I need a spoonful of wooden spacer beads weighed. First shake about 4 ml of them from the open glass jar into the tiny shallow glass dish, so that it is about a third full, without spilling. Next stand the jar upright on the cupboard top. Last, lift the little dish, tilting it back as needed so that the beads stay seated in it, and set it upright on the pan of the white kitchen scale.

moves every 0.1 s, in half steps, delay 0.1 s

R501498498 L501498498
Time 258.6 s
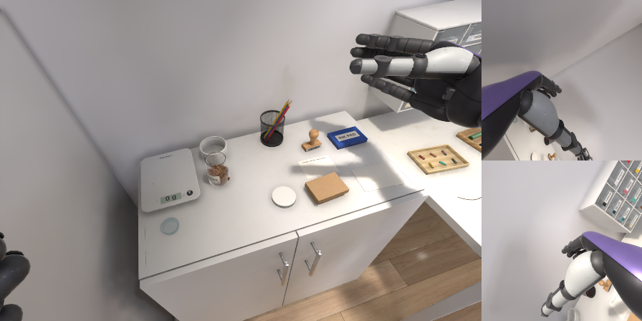C547 R561560380408496539537519591168t526482716i537682718m507683719r478684713l451681680e700584234 L474534252550485585586500450168t526518716i537318718m507317719r478316713l451319680e504603070

hold
Ri501500500m501500500r500482502l500496502
Ri503500500m502500500r501428488l503461511
Ri504500500m503500500r503397448l510407492
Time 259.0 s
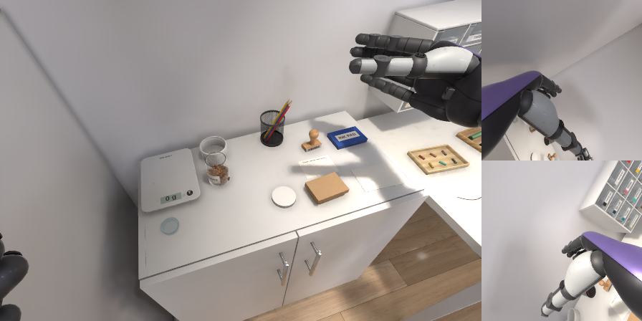C547 R561560380408496539537519591168t526482716i538682718m508683719r478656714l452670685e700584234 L474534252550486585586500450168t526518716i537318718m507317719r478316713l451319680e503603070

Rm503500500r504413407l513394444
Rr504461420l509433421
Rr502493458l502481438
Rl500501476
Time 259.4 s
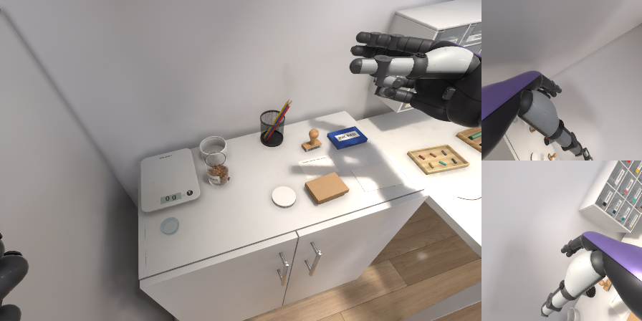C547 R561560379408496539537519591168t526481716i541682718m511683719r483570619l463566615e700584235 L474534252550486585586500450168t526518716i537318718m507317719r478316713l451319680e503603070

Rt500501500i501498501m500499500r500500496l501502491
R491510496499500497500t500509502i501488501m500491500l501502495
R472526491500500493500t500514502i500485501m500488500
R450542487499500487500t500514501m500488500
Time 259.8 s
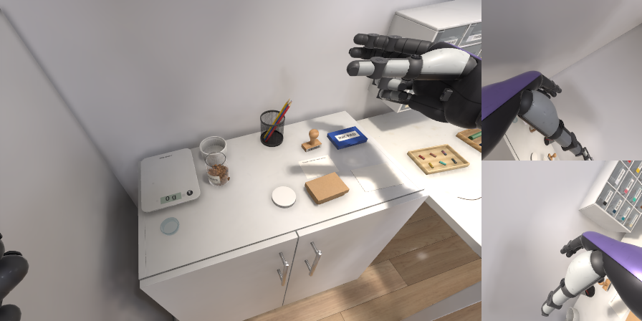C547 R558563379408499539538518591158t526488718i542670720m511675719r483570615l463569605e698585235 L474534252550486585586500450168t526518716i537318718m507317719r478316713l451319680e503603070

R434554483498500482500i500490499m500488500e440546544
R424562479498500479500i500489500m500488500e436546550
R420566479496500478500i500488500m500488500e449536574
R417568479496500478500t500502498i500494500m500489500e449532584
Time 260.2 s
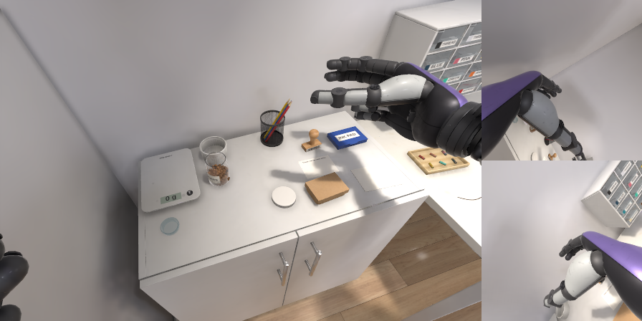C547 R544576376409511540541513590136t527499719i541659719m511662719r483570615l463569605e690592237 L474534252550486586586500450168t526518716i537318718m507317719r478316713l451319680e504603070

R417568479496498478500t500510500i500496500m500495500e436534575
R417568479496496478500t500512500i500498500m500496500e437532580
R417566479494496477500t500501500m500499500e443526597 L504498498
R417568479494496477500t500505500i500495500m500494499r500500498l501500497e431526589
